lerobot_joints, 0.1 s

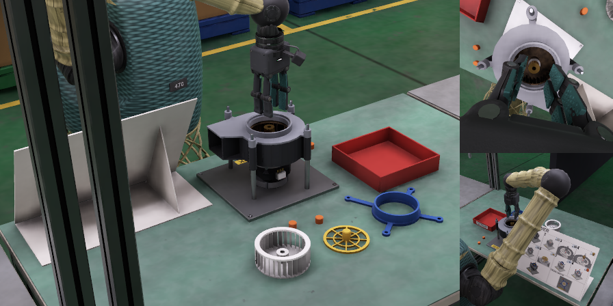R joints 146 23 46 111 -44 -66 51, 633 -46 222, 1 0 -100, 9 -100 0, 39. Torso joints 508. Base. Camera 1816 -1129 987, -68 55 -49, 65 76 -4
{"j1.pos": 146.2, "j2.pos": 23.4, "j3.pos": 45.9, "j4.pos": 111.0, "j5.pos": -44.1, "j6.pos": -65.6, "j7.pos": 51.3, "grip.pos": 35, "t1.pos": 508.0, "forward.pos": 0.0, "left.pos": 0.0, "turn_left.pos": 0.0}

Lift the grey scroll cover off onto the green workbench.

{"j1.pos": 146.1, "j2.pos": 23.4, "j3.pos": 45.8, "j4.pos": 112.3, "j5.pos": -44.1, "j6.pos": -64.8, "j7.pos": 52.1, "grip.pos": 35, "t1.pos": 507.3, "forward.pos": 0.2, "left.pos": 0.0, "turn_left.pos": 0.0}
